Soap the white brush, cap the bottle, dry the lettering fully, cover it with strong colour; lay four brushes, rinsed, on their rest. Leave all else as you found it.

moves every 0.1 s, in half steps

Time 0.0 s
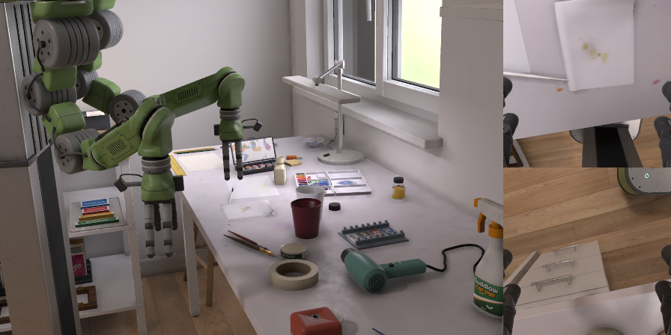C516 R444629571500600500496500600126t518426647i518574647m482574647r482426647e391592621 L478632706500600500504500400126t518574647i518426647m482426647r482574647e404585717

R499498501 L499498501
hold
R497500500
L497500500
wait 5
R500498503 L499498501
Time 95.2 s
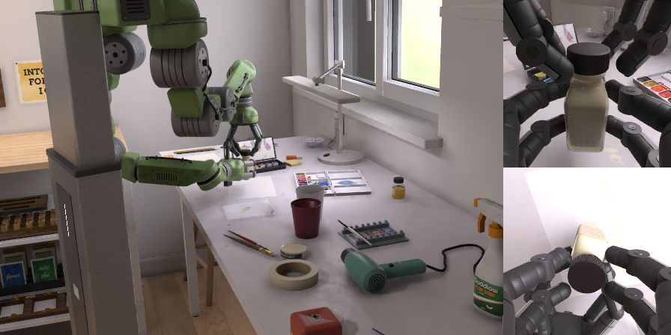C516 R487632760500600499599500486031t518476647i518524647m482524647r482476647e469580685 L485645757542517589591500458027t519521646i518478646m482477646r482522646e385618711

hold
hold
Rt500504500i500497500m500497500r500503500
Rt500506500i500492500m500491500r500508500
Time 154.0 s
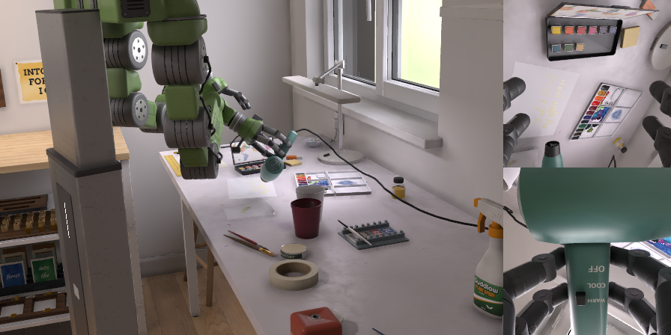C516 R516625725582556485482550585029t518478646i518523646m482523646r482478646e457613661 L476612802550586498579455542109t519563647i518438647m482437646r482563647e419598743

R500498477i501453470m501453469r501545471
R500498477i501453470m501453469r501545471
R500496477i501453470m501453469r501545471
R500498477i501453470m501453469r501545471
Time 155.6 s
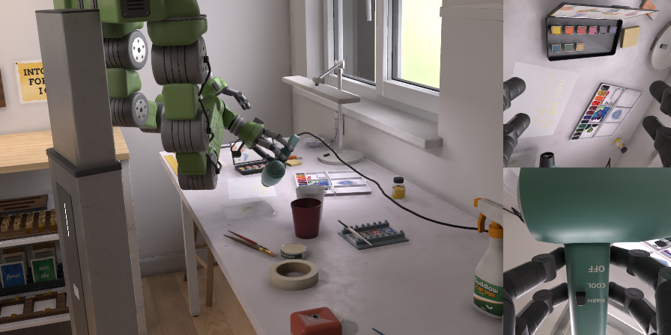C516 R516625713582556485482550585029t518478646i518523646m482523646r482478646e457617651 L476612802550586498579455542109t519563647i518438647m482437646r482563647e419598743

R499498501i501453470m501453469r501545471
R497498506i501453470m501453469r501545471
R497498508i501453470m501453469r501545471
R499496510i501453470m501453469r501545471
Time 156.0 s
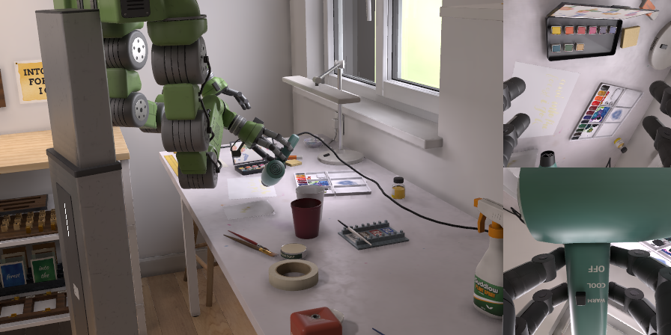C516 R516626715582556485482550585029t518478646i518523646m482523646r482478646e457617652 L476612802550586498579455542109t519563647i518438647m482437646r482563647e419598743

R497496511i501453470m501453469r501545471
R497496514i501453470m501453469r501545471
R499498516i501453471m501453469r501545471
R497498517i501453471m501453469r501545471
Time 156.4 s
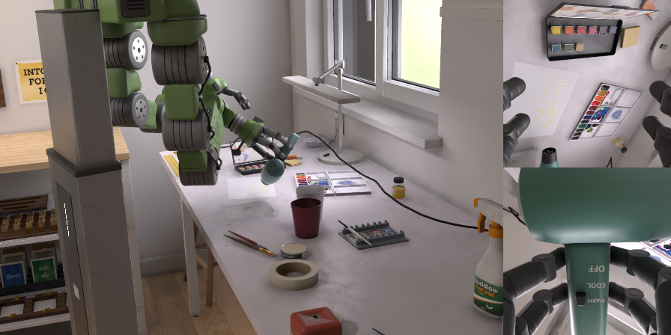C516 R516626719582556484482550585029t518478646i518523646m482523646r482478646e457615655 L476612802550586498579455542109t519563647i518438647m482437646r482563647e419598743

R497498517i501453470m501453469r501545471
R497496517i501453470m501453469r501545471
R497496517i501453470m501453469r501545471
R499496518i501453471m501453469r501545471
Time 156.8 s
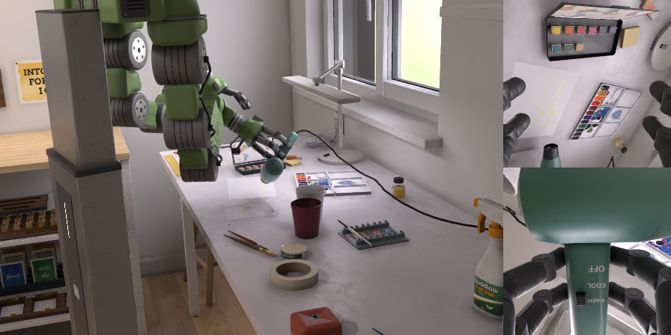C516 R516625723582555484482550585029t518478646i518523646m482523646r482478646e457614659 L476612802550586498579455542109t519563647i518438647m482437646r482563647e419598743

R499496518i501453471m501453469r501545471
R497496517i501453470m501453469r501545471
R497498514i501453470m501453469r501545471
R497498514i501453470m501453469r501545471
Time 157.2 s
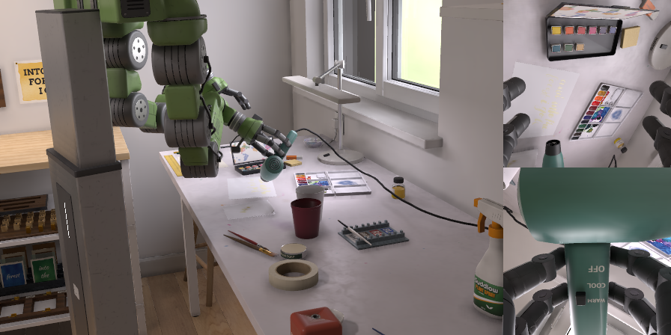C516 R516625727582555484482550585029t518478646i518523646m482523646r482478646e458612663 L476612802550586498579455542109t519563647i518438647m482437646r482563647e419598743

R499498513i501453471m501453469r501545471
R499496510i501453471m501453469r501545471
R497496508i501453471m501453469r501545471
R497498506i501453470m501453469r501545471
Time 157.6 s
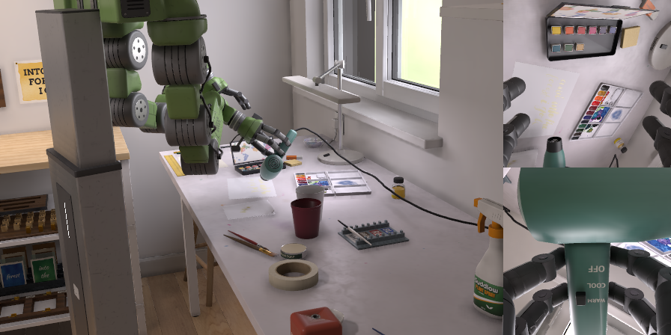C516 R515626730582556484482550585029t518478646i518523646m482523646r482478646e458611665 L476612802550586498579455542109t519563647i518438647m482437646r482563647e419598743

R497498503i501453470m501453469r501545471
R499496501i501453471m501453469r501545471
Ri501453471m501453469r501545471
Ri501453471m501453469r501545471
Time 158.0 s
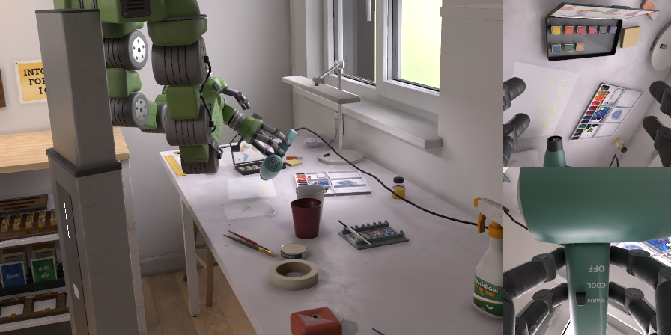C516 R515625731582556485482550585029t518478646i518523646m482523646r482478646e458611666 L476612802550586498579455542109t519563647i518438647m482437646r482563647e419598743

Ri501453470m501453469r501545471
Ri501453470m501453469r501545471
Ri501453471m501453469r501545471
Ri501453471m501453469r501545471
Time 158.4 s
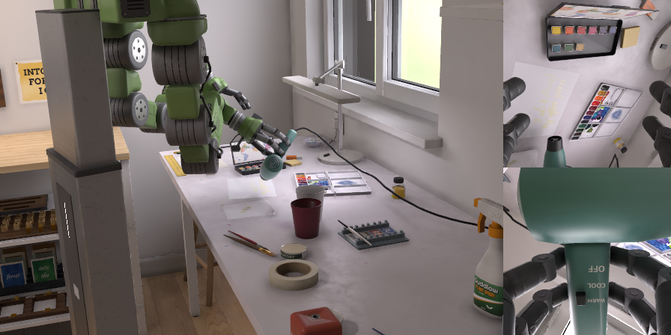C516 R516625731582556485482550585029t518478646i518523646m482523646r482478646e458611666 L476612802550586498579455542109t519563647i518438647m482437646r482563647e419598743

Ri501453471m501453469r501545471
R499496496i501453471m501453469r501545471
R499496493i501453471m501453469r501545471
R499498490i501453471m501453470r501545471
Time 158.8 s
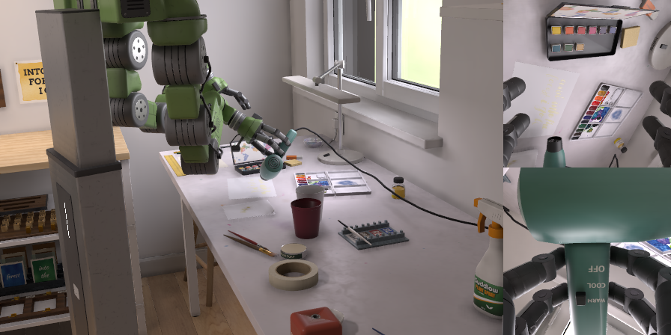C516 R516625730582556485482550585029t518478646i518523646m482523646r482478646e458611665 L476612802550586498579455542109t519563647i518438647m482437646r482563647e419598743

R499498487i501453471m501453470r501545471
R500496486i501453471m501453469r501545471
R500496483i502453471m501453469r501545471
R499498482i502453471m501453469r502545471
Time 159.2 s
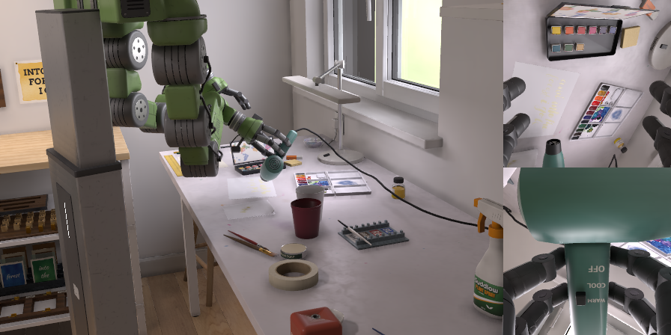C516 R516625727582556485482550585029t518478646i518523646m482523646r482478646e458612663 L476612802550586498579455542109t519563647i518438647m482437646r482563647e419598743

R499498482i502453471m501453470r502545471
R500498480i502453471m501453470r502545471
R500496477i502453471m501453470r502545471
R499498476i502453471m501453469r502545471
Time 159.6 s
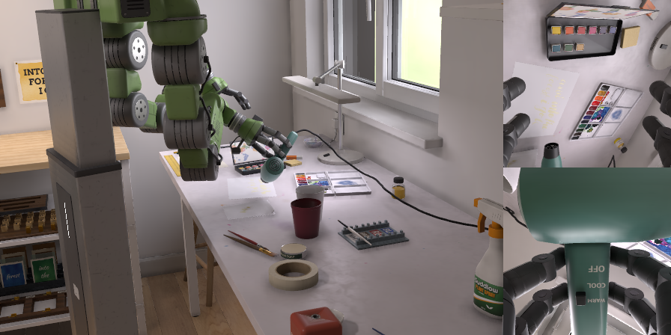C516 R516625723582556485482550585029t518478646i518523646m482523646r482478646e457614660 L476612802550586498579455542109t519563647i518438647m482437646r482563647e419598743

R500498477i502453471m501453469r502545471
R500498477i502453471m501453470r502545471
R499496479i502453471m501453470r502545471
R499498479i502453471m502453470r502545471
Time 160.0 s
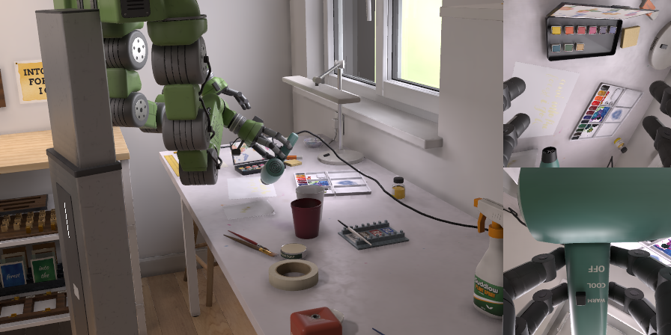C516 R516625719582556485482550585029t518478646i518523646m482523646r482478646e457615656 L476612802550586498579455542109t519563647i518438647m482437646r482563647e419598743

R500496480i502453471m502453470r502545471
R500498480i502453471m502453470r502545471
R500496483i502453471m502453470r502545471
R499498484i502453471m502453470r502545471
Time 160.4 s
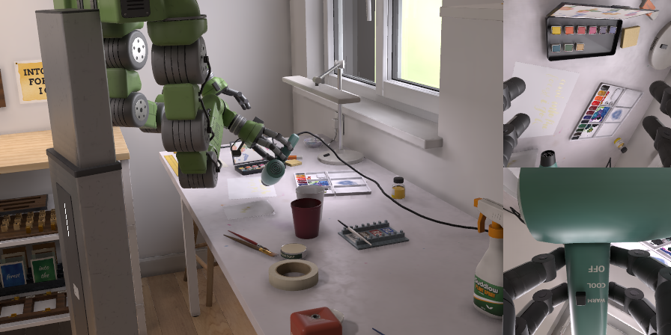C516 R516625715582556485482550585029t518478646i518523646m482523646r482478646e457616652 L476612802550586498579455542109t519563647i518438647m482437646r482563647e419598743

R499498487i502453471m502453470r502545471
R500498489i502453471m502453470r502545471
R499498490i502453471m502453470r502545471
R499498493i502453471m502453470r502545471
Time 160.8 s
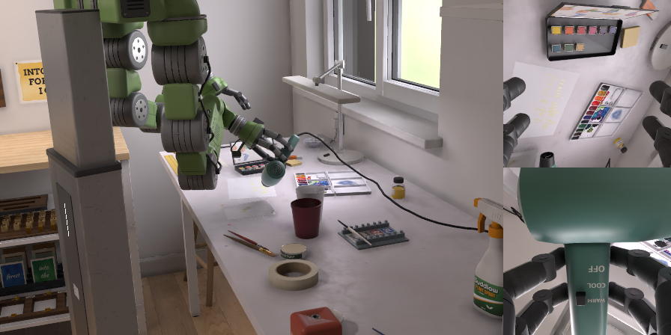C516 R516626713582556485482550585029t518478646i518523646m482523646r482478646e457617651 L476612802550586498579455542109t519563647i518438647m482437646r482563647e419598743

Ri502453471m502453470r502545471
R499496499i502453471m502453470r502545471
R497496503i502453471m502453470r502545471
R497498506i502453471m502453470r502545471
